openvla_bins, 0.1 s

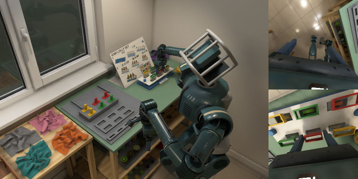R 212 -148 1947, -1 80 60, 68 -44 59, 66. L 61 243 1154, -1 80 60, -7 -60 80, 110. Base. Camera 1136, 0 -80 -60

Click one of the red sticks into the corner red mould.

128 121 123 128 128 128 154 128 128 128 128 128 128 255 128 128 128
